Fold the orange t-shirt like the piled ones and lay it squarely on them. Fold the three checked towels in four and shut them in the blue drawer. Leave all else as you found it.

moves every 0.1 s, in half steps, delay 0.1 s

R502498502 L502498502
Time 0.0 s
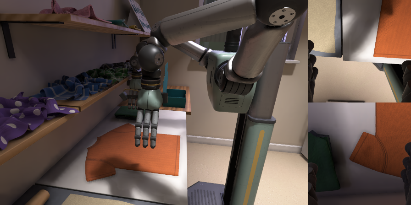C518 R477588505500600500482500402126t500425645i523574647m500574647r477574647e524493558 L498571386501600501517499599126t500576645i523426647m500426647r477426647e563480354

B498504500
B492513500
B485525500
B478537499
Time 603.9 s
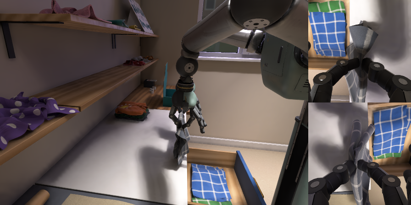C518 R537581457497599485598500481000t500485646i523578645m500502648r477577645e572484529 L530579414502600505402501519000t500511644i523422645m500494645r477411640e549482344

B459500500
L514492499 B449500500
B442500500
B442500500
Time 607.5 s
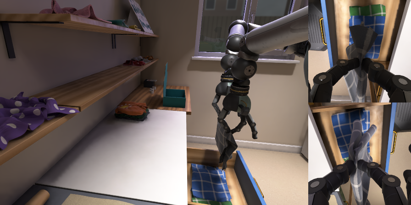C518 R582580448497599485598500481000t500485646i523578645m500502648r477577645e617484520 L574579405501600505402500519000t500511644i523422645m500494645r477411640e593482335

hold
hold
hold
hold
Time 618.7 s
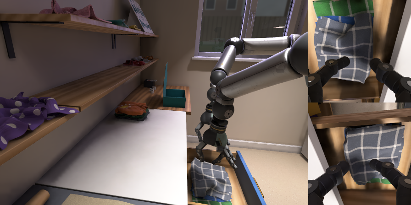C518 R568619454489599490598509481030t500475645i523603629m500523647r477603629e611507513 L559617411492599507402491519029t500525645i523400632m500477647r477398629e586505348

hold
R502498500
hold
Lt500502501i500497498m500497501r500501501
Lt500514504i500504503m500485504r500508506
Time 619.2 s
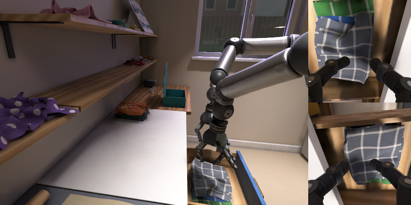C518 R568619454489599490598508481030t500475645i523603629m500523647r477603629e611507512 L559617411492600507402491519029t500525645i523400631m500477647r477398629e586505348

Lt500529505i500515511m500470504r500518513
Lt500543500i500523514m500457499r500524514
Lt500539496i500521511r500521511
Li500514506m500477495
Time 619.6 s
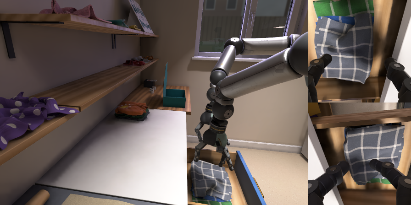C518 R568619454489599490598508481030t500475645i523603629m500523647r477603629e611507512 L559617411493600507402491519097t500556650i523417643m500441650r477418643e586505348

hold
Lt500506498i500502501m500495499
hold
R503496503500498502500 L504496501t500498499i500504500m500504500r500504500
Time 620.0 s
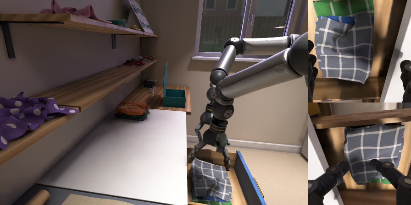C518 R568619454489599490598508481030t500475645i523603629m500523647r477603629e611507512 L559617411493600507402491519126t500574645i523426646m500426647r477426646e586505348

R506492507503496503500 L512492499t500494500i500508500m500508500r500508500
R508488510505496503500 L522486499t500491500i500510500m500510500r500510500
R511484514507494505500 L530482497498498502500t500490500i500510500m500510500r500510500
R513480520510492506500 L536482498497500503500t500491500i500510500m500510500r500510500
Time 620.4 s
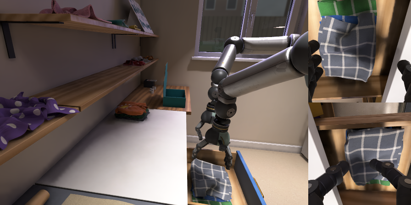C518 R568617456488599492598511484030t500475645i523603629m500523647r477603629e611505513 L562615411492599506402491519114t500567645i523436647m500436647r477436647e586504347

R511478522511490506500 L541482499496500501500t500492500i500510500m500511500r500510500
R509476525511490506500 L543482499t500494500i500511500m500511500r500511500
R510478526511490506500 L547484498497500503500t500494499i500511500m500511500r500511500
R510478526510490508500 L547488498t500493499i500511500m500511500r500512500
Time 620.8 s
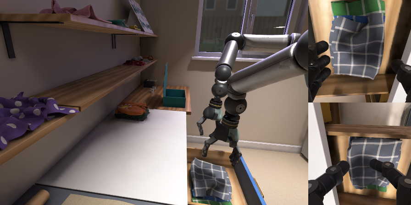C518 R570612461483599499598516492030t500475645i523603629m500523647r477603629e612500515 L571612410491600504402490519091t500558646i523448647m500449647r477449647e587502345

R509480525510490508500 L547492498t500492499i500511500m500511500r500512500e498492509
R510482526510488508500 L547494498498498502500t500491500i500512500m500511500r500512500e498492509
R508482527510486508500 L549496499499500504500t500491500i500512500m500511500r500511500e499504504
R504482528508486508500 L549500499501500504500t500490500i500512500m500512500r500511500e498510502
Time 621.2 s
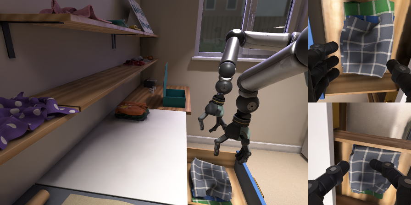C518 R572609466477597504597523502030t500475645i523603629m500523647r477603629e613496517 L581611410488599502402488519070t500550645i523462647m500462647r477463647e586501346

R502484528508486508500 L549502499501500506500t500490500i500512500m500512500r500511500e497508507
R502484528506484509500 L549504499501500506500t500490500i500512500m500512500r500512500
R500484529506484509500 L551504501501500506500t500489500i500505500m500506500r500505500
R500486529508484510500e512482516 L551504501501500506500t500489500i500505500m500505500r500505500
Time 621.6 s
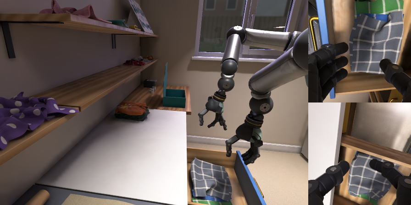C518 R571605473470595506595528514030t500475645i523603629m500523647r477603629e616492521 L591612410484599503403484519045t500539645i523476647m500476647r477476647e586502347

R498486529508486510500e513488520 L549506501501500504500t500488500
R499486531506486509500e517504533 L547506500501500504500t500488500
R499486531506484509500e521510538 L545506500501500506500t500492498i500505499m500505499r500505499
R499486533508484510500 L547508498501500506500t500499500i500501500m500500499r500501500
